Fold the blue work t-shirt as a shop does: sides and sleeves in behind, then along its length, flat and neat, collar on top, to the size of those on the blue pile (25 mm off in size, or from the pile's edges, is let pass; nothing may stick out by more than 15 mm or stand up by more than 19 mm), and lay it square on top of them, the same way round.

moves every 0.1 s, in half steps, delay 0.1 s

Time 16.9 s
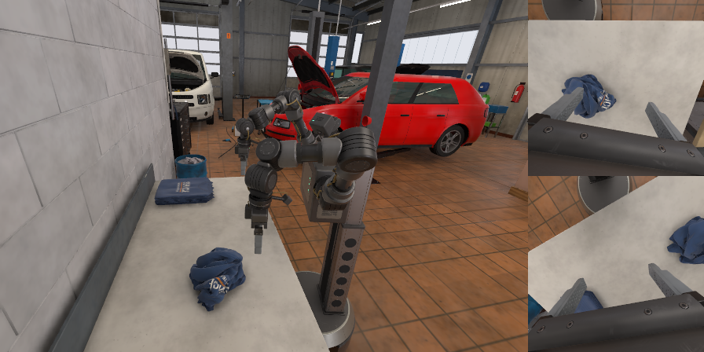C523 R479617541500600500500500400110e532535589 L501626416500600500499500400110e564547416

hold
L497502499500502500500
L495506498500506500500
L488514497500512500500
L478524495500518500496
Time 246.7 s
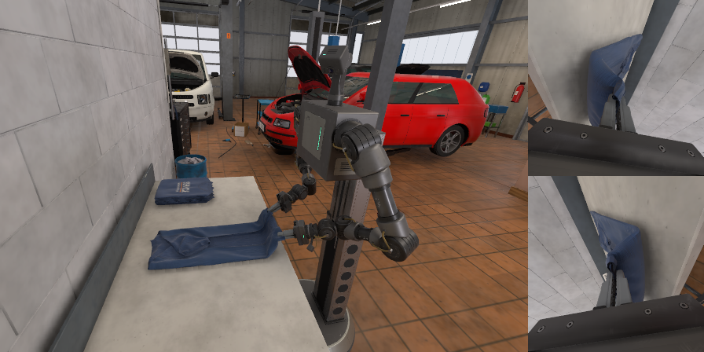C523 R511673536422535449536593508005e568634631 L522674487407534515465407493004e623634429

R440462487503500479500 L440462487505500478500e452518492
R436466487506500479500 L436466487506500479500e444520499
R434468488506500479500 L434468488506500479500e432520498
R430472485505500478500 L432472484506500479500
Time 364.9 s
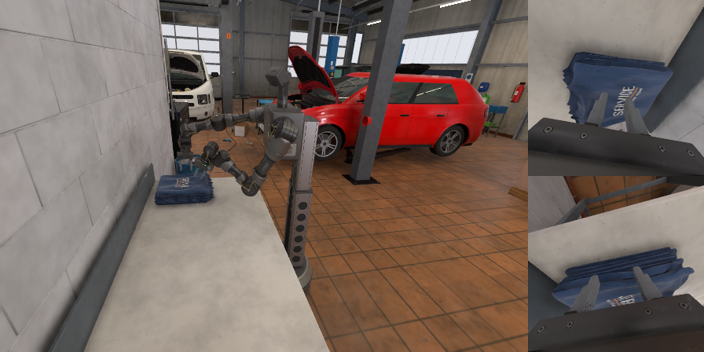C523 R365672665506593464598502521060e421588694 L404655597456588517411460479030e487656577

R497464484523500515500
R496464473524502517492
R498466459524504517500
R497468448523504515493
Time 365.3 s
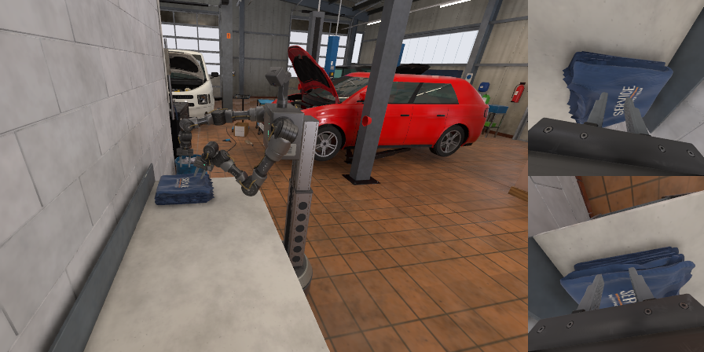C523 R364665660494598480597510521045e421581700 L404655598456588517411460479030e487656577

R498474441523502515500
R497474435521502516494
R499478434520502514500
R500482440518502514500
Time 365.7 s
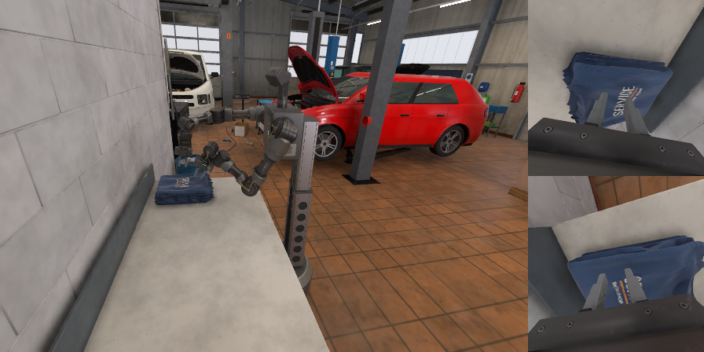C523 R364660647484599495596517521032e420577688 L404655597456588517411460479030e487656577

R499488453513502509500
R501494470507500505500
R500498487504500503500
R500500496501500502497
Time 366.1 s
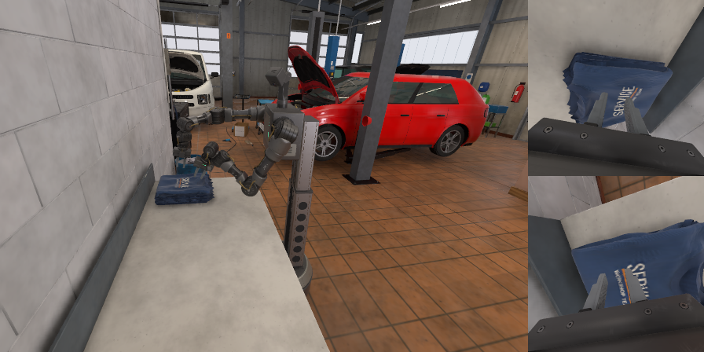C523 R364658640479598502595520522032e421576679 L404655597456588517411460479030e487656577

R500500500500500500497
hold
hold
R500500500
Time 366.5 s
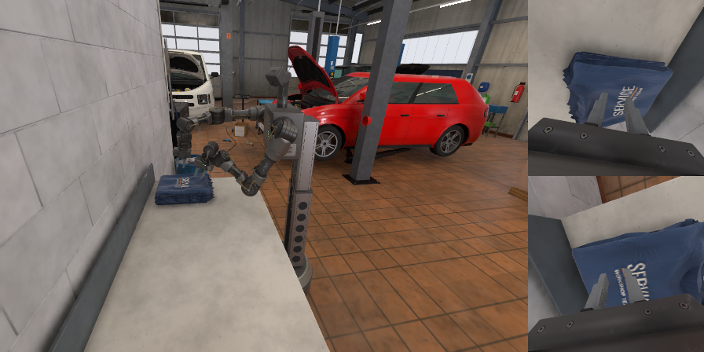C523 R364658640479598502595520522029e421576679 L404655597456588517411460479030e487656577

hold
hold
R510502506499500498500
R520506513498500496500
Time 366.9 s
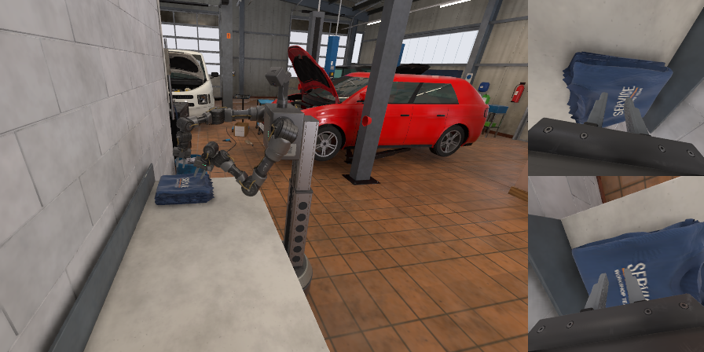C523 R364658640479598502595520522029e421576679 L404655597456588517411460479030e487656577

R536512523496500493500
R549520532494500487500e496502564
R559526538492500484500e497498571
R563528538491498482500e499500570
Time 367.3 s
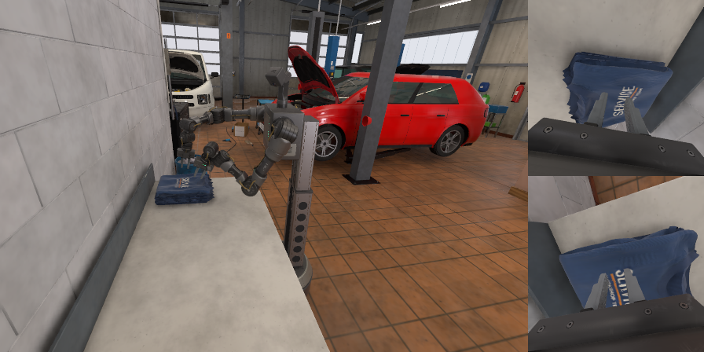C523 R373662646486599498597514522029e420577691 L404655597456588517411460479030e488656577

R559532534491498482500e500504558
R552534528491498482500
R540536523494500487500
R531538518
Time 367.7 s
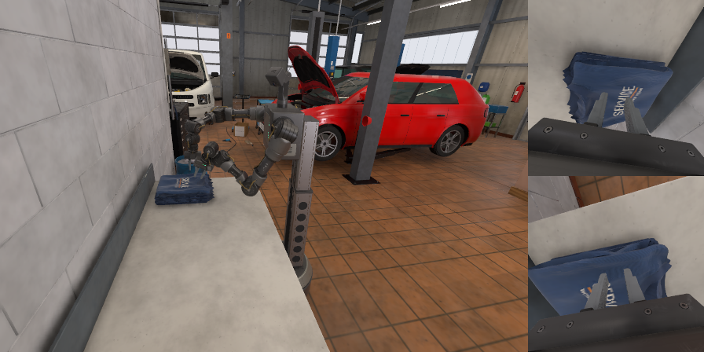C523 R384669652498600493597504522029e421579702 L404655597456588517411460479030e487656577

R520536513
R512532507
R506528504
R503524501
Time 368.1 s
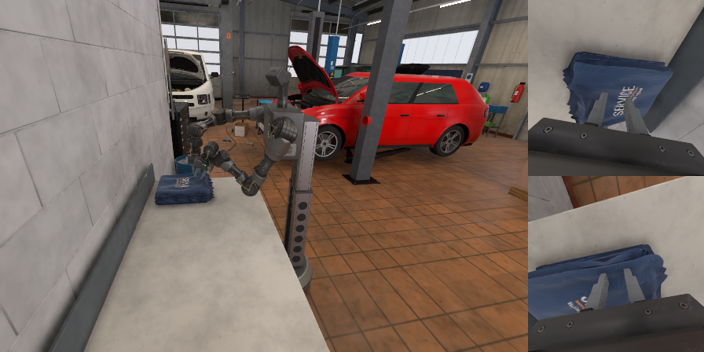C523 R387676654498600493598503522029e421584705 L404655597456588517411460479030e487656577

R500518500
R502514499
R500510500
hold
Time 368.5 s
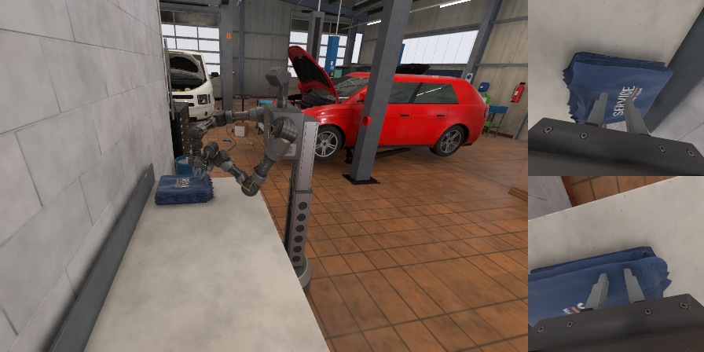C523 R387679654498600493598503522029e421586704 L404655597456588517411460479030e487656577

R500502500
hold
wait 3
R500496500
R500494500
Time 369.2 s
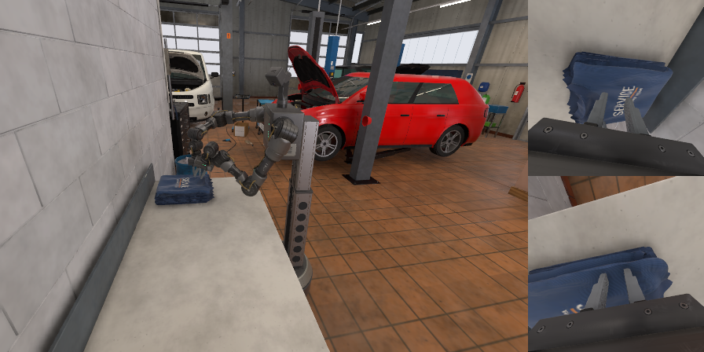C523 R387679654498600493598503522029e421586704 L404655597456588517411460479030e487656577

R502488499
R502480499
R499468498501500502500
R498458496503500505500
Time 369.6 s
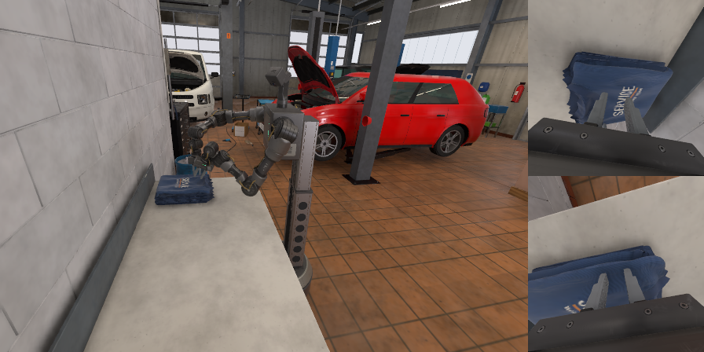C523 R387675654498600493598504522029e421584705 L404655597456588517411460479030e487656577

R493444486506500513500
R490436476510500520500
R488432466511502523500e494442465 Le501500502
R487434464511502522500e496432455 Le501500502
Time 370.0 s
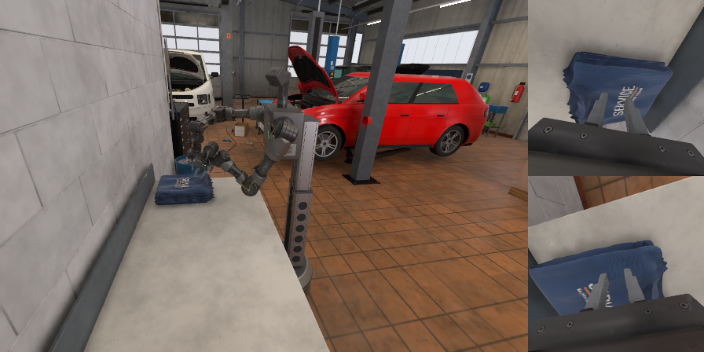C523 R385663650486599498597514522029e420575702 L404655597456588517411460479030e487656577

R488448470507502514500e498444463
R492466479504500509500
R497484490
hold
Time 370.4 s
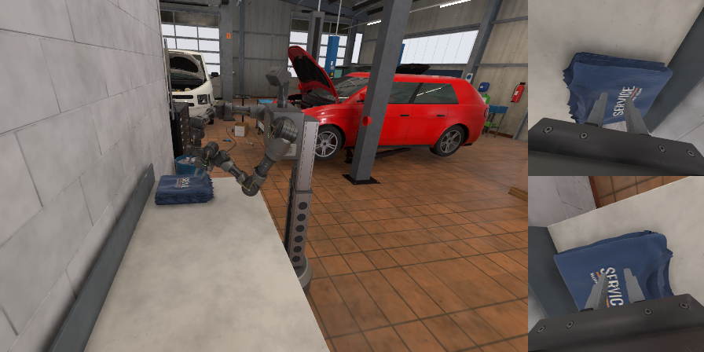C523 R384655645478598502595521522029e420567696 L404655597456588517411460479030e488656577

hold
R500500500
hold
L500502500499500498500
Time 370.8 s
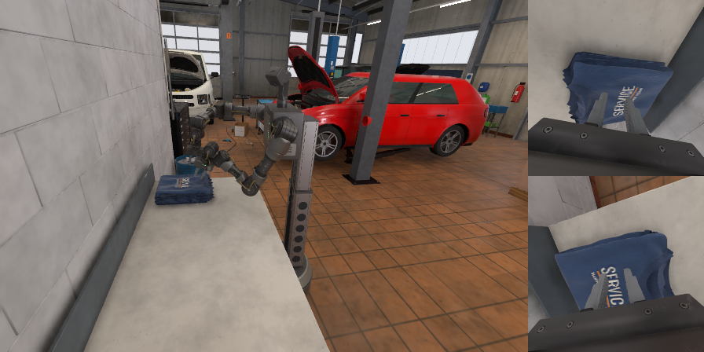C523 R383655645478598502595521522029e420567696 L404655597456588517411460479030e488656577

L496508502498500496500
L491516504496500493500
L488526508495498485500
L488536508492496479500
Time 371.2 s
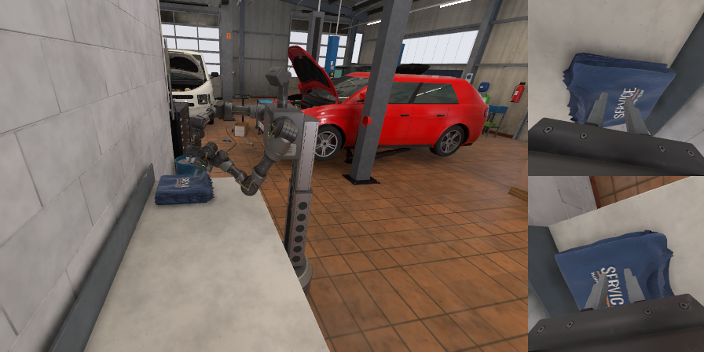C523 R383655645478598502595521522029e420567696 L403658598461591514409464480030e485655577

L487542509490496476500
L490546507490496476500
L492546506493496477500
L495546503494498483500
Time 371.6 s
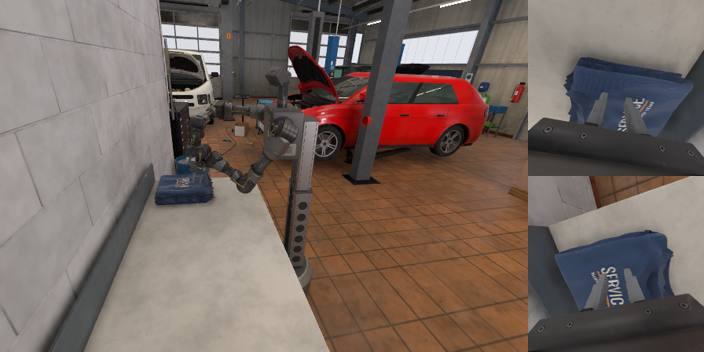C523 R383655645478598502595521522029e420567696 L401666599475596508405477479030e480652577

L495544503497500490500
L498540501
L501532502
L500524500
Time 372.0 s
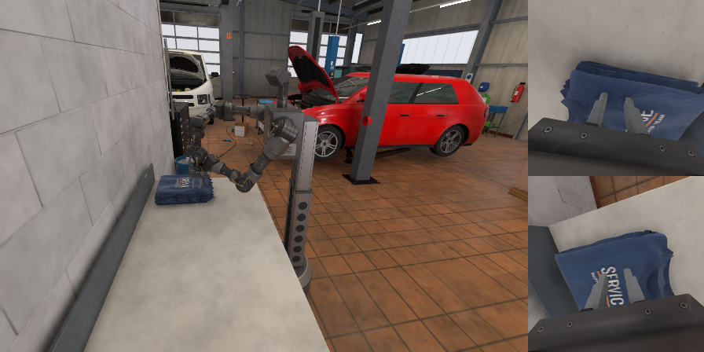C523 R383655645478598502595521522029e420567696 L400675600481598506404483479030e479651577

L500516500
L500510500501500502497
L500506500500500500490
L500502500500500500490
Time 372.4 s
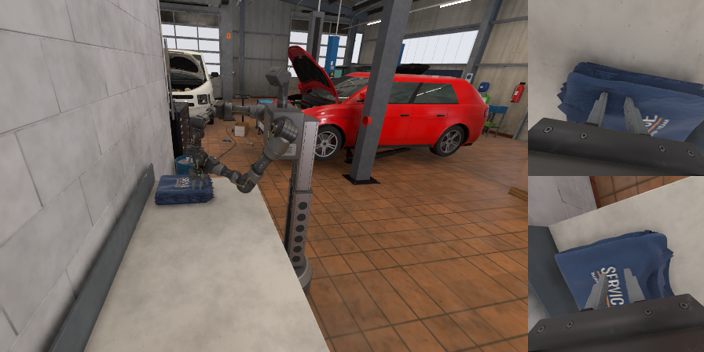C523 R383655645478598502595521522029e420567696 L400678600481598507404483479021e481652577

L500500500500500500509
hold
hold
hold
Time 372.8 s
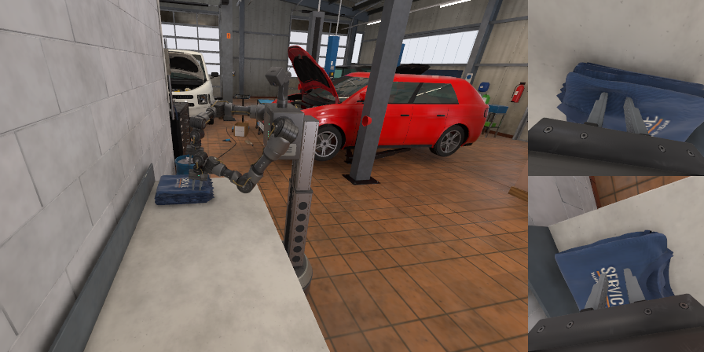C523 R383655645478598502595521522029e420567696 L400678600481598507404483479030e481652577

hold
L500496500
L500494500
L500486500
L500478500498498501500
L500468500495498504500
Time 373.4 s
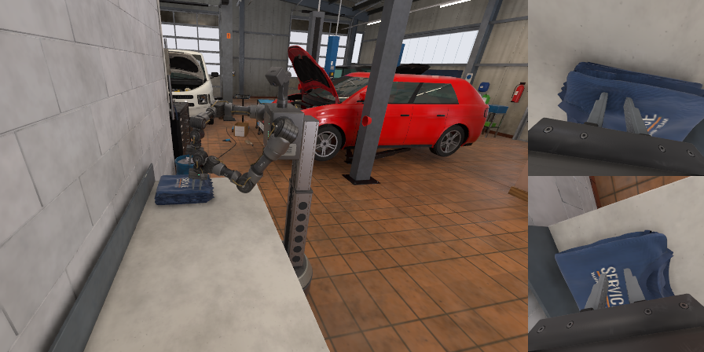C523 R383655645478598502595521522029e420567696 L400676600481598506404482478030e480651577

L499458498492498506500
L496446502486496512500
L494438505479494517500
L495436507477494518500
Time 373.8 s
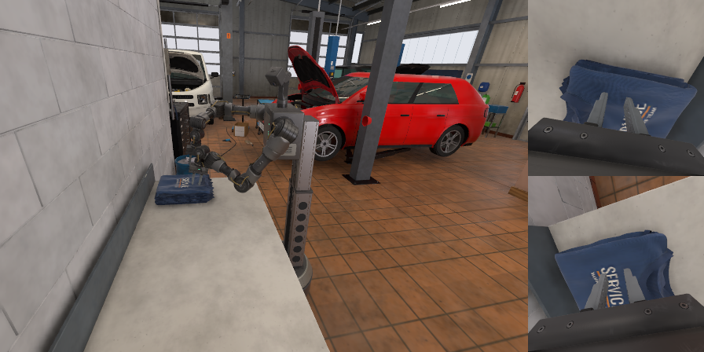C523 R383655645478598502595521522029e420567696 L399666600473596496406473478030e476649572

L495440509480496514500
L495452509487498511500
L497470504492498506500
L499486503
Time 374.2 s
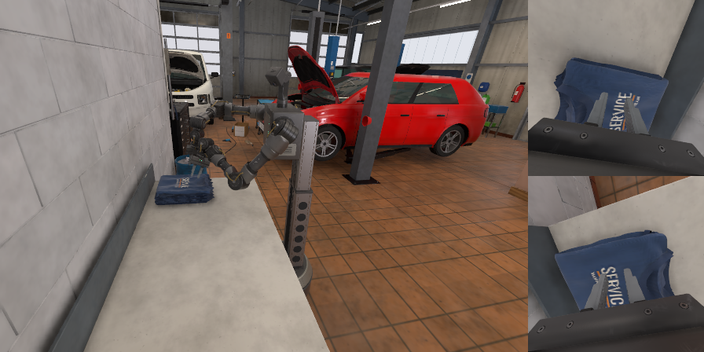C523 R383655645478598502595521522029e420567696 L398656602465593486409463479030e470645568

L500494500498500501500
hold
L500500500
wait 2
R498500505499500498503 L497500495504500498503
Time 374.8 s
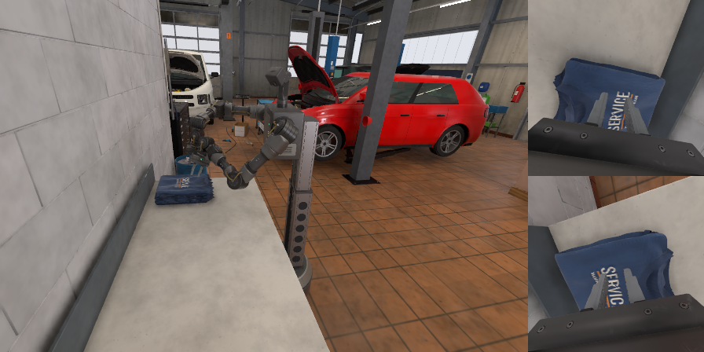C523 R383655645478598502595521522029e420567696 L398655602465592484410462479030e469644568

R496502511496500495504 L492502488507500496508
R493506521492500493500 L484506477512502492500
R491510531486500489503 L477510467517504489509
R488516539484498486500 L471516459522504487500
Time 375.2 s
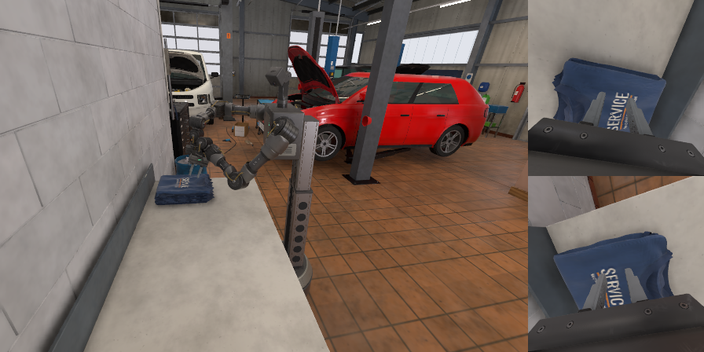C523 R383656647481598500596519521033e420568699 L397656600467594489409466478038e470645569

R488520544481498485503 L469520455524504486508
R489524541480498483500 L469522455525504483500
R491526536480498483503 L471524459525504483508
R491528531480498483500 L471528463525504483500
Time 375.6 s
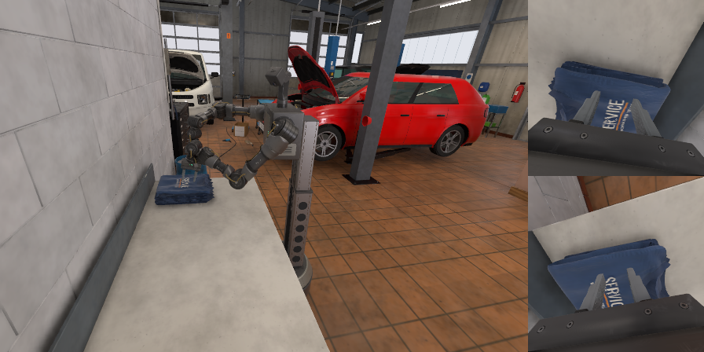C523 R380660656493599485597510521042e422574712 L390660590479597509405482476061e468643577

R493528530481498485504 L472530465526504485508
R493530526480498486500 L473530468526504485500
R494534523478498486500 L473530473528504489508
R493540521477498489500 L471536477527502496500
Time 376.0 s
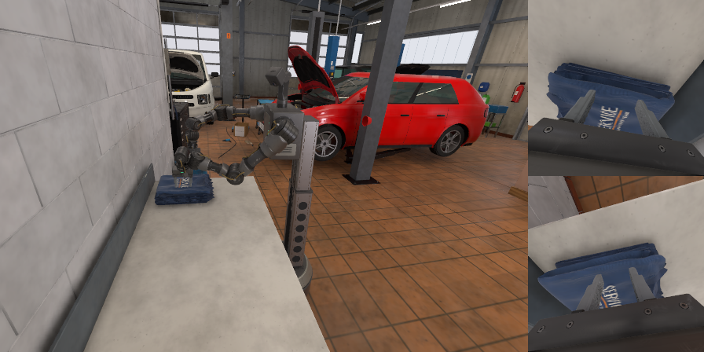C523 R379665662503596474598503521046e423578716 L385666584490596525403495477071e464638579

R494546519476500492505 L469544477526500503509
R494548514472500494500 L471550481525500506500
R495548509472500494500 L475548485526500507500
R497542504478500495500 L483542493521500506500
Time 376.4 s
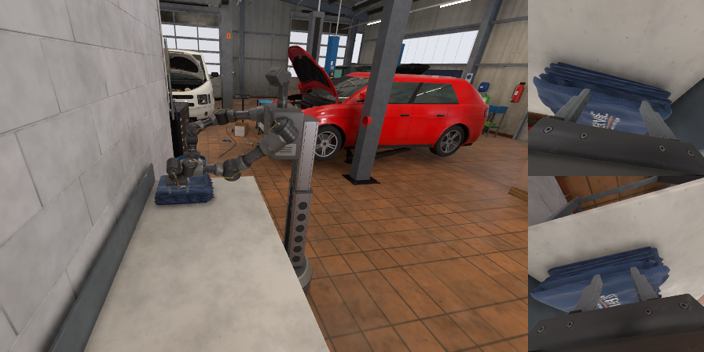C523 R377675666510589455598500522051e425589717 L378676579490589546402501478088e457631577

R499536498483500497500 L491534500515498504500
R502528495488500499500 L495526504511498504500
R503522492493500499500 L499520507506500504503
R503512492 L501512506504500503500
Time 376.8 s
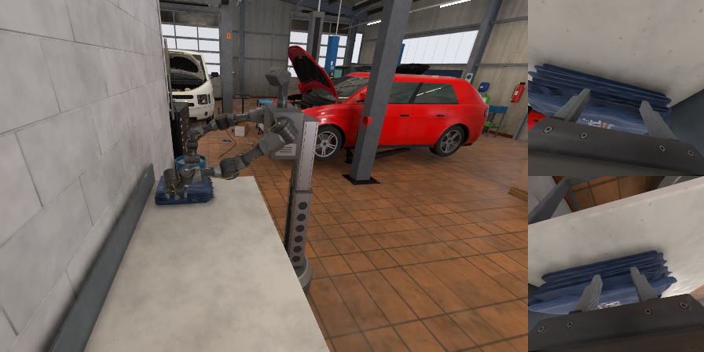C523 R377682665512583446598500522051e425595715 L376682579488583554402500478088e456630575

R502508495497500499500 L500508504503500501500
R501504497 L501504502
hold
hold
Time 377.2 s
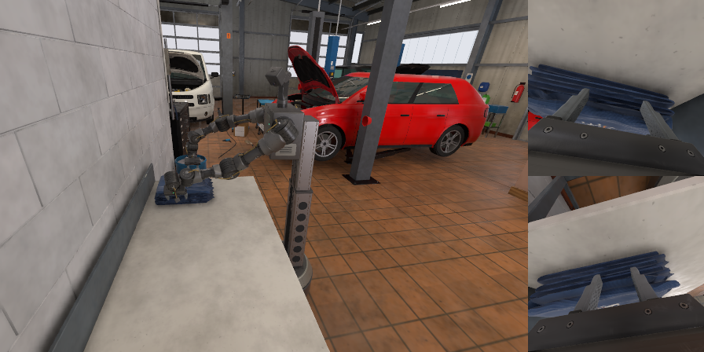C523 R377684664513582444598500522051e425597714 L376684580487582556402500478091e456630575

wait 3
R501500497 L501500502
R502500495 L500500504
R503500492 L499500507
R502498490 L498500510
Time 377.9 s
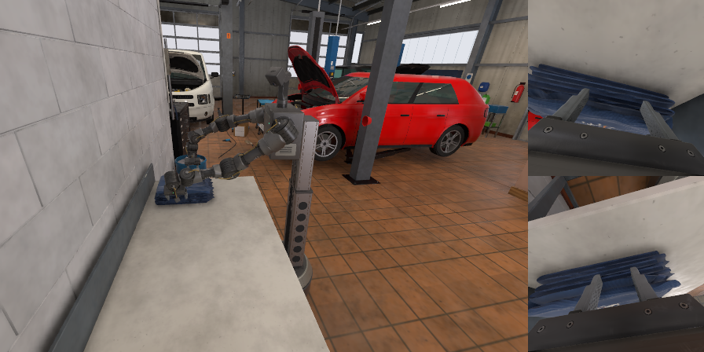C523 R377684664513582444598500522051e425597714 L376684580487582556402500478091e456630576

R503500488 L498500514
R504500485 L497500517
R504500485 L497500517
R504498485 L496500515500500500497
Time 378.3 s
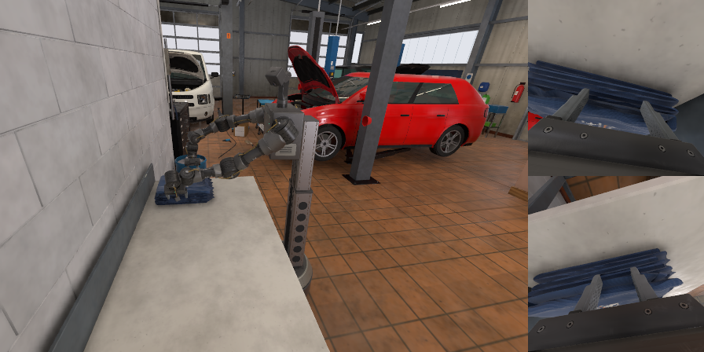C523 R378684661513582444598500522051e425597713 L376684583487582556402500478091e456630577

R503500488 L496500515
R504500489 L497500512
R503500492 L498500510
R502500495 L499500507
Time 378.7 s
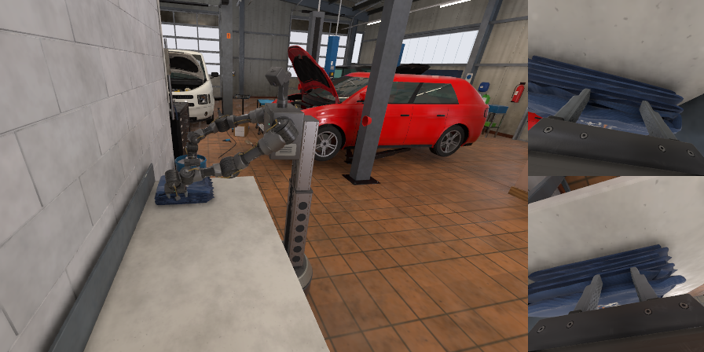C523 R379684659513582444598500522051e425597713 L375684586487582556402500478088e456629578

hold
hold
L500500500500500500503
L500500500500500500503
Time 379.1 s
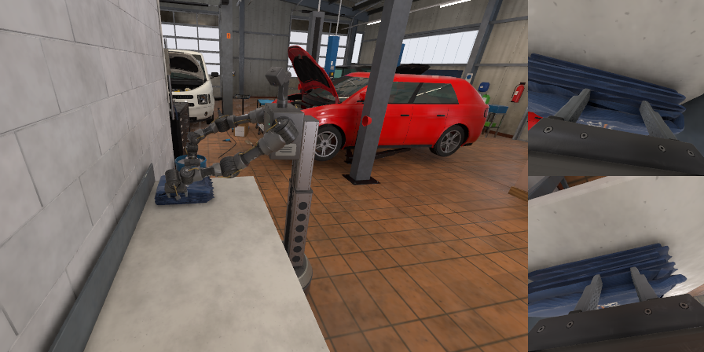C523 R379684658513582444598500522051e425597713 L375684587487582556402500478088e456629578

L500500500500500500503
hold
L500500500500500500497
hold
hold
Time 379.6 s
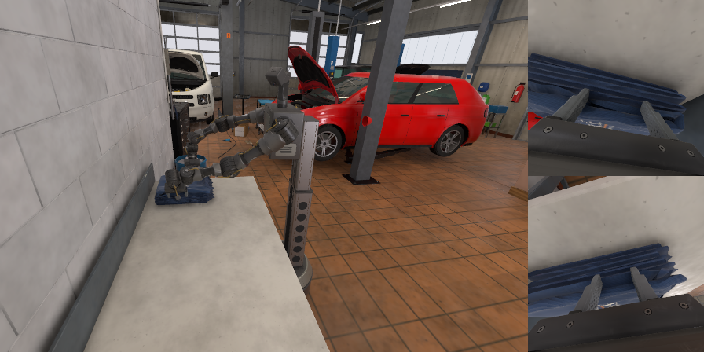C523 R379684658513582444598500522051e425597713 L375684587487582556402500478088e456629578

hold
L501498497
R499500503 L502498495
R499498507 L502500490
R498498514 L503500483500500500503
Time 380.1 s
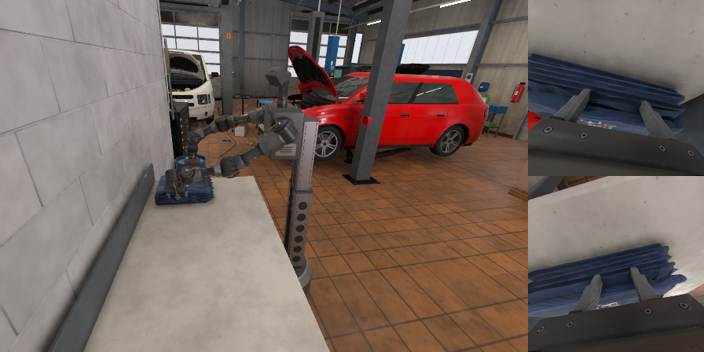C523 R379684659513582444598500522051e425597713 L375684586487582556402500478088e456629578

R497498521 L504500476
R495498522 L506498475
R494496523 L507496474497498499497
R494492519505500502500 L507492479495498498500
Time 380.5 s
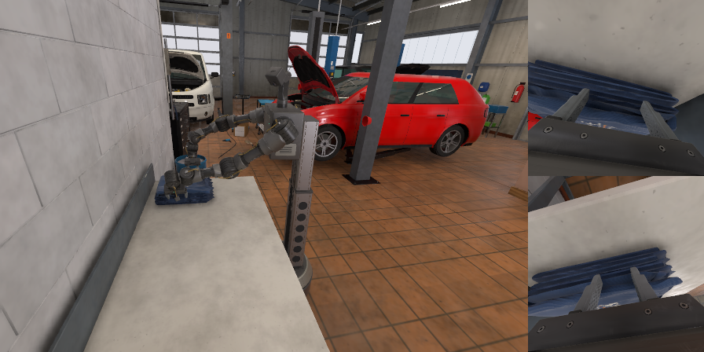C523 R378684662513582444598500522051e425597714 L376684582487582556402500478091e456630576

R495484516511500504500 L507484483490500498491
R495466512516500505500 L508466489485500496500
R495448512521500506500 L509448491479500497485
R495442507521502507500 L508444494476498501500
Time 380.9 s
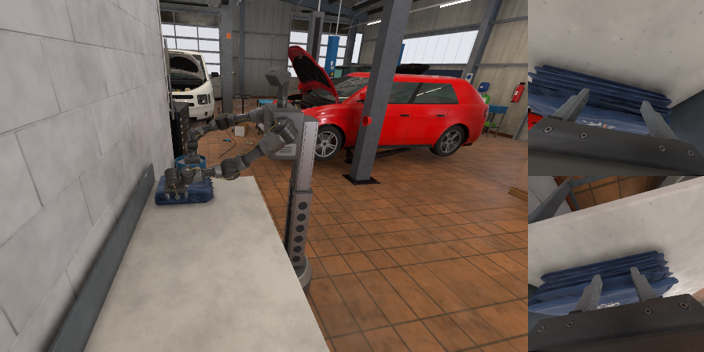C523 R376679666510587451598501522051e425590717 L377679578489587549403500477090e458632577

R496450502523502511497e494450514 L510452497475498503487
R496456495522502514500e500452513 L508456503475496508500
R496458487523502515500 L505458511475496512494
R498460477521504516500 L507460519474496515500
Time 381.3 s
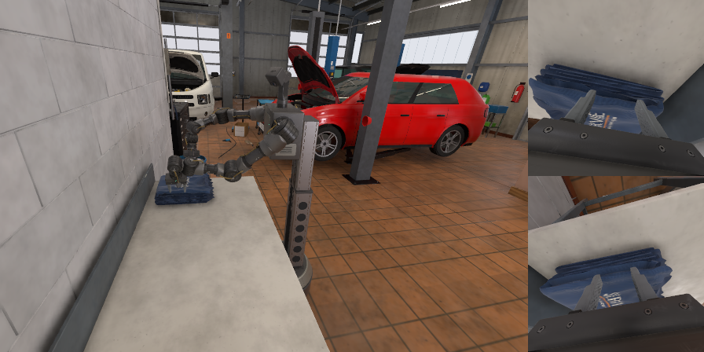C523 R375670666504593463598504521048e424583719 L379670578485593534403494476070e460635578

R496458469522504518500 L507462528474496515493
R497462462521502516500 L509464536474496515500
R496464455521502516500 L510462542475496517494
R496466446523504515497 L511466550474496515500
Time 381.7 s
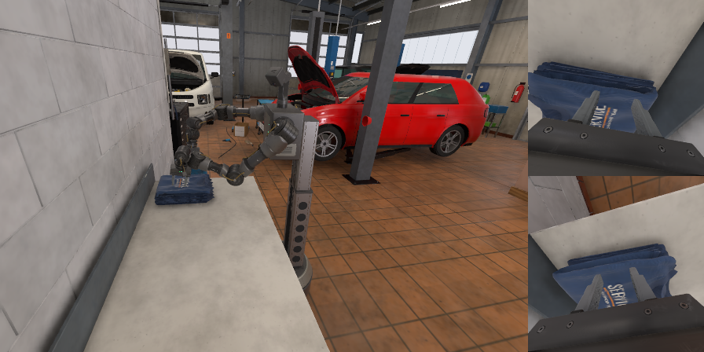C523 R375661659490597480597514520048e422574713 L380661585473595513406477476051e466642576

R496466442522504518500 L510468553476496514496e497500470
R498470441521502516500 L509470556478496513500
R499476447518502514500 L509476549481496511500
R498484459513502509500 L508484539487498509500
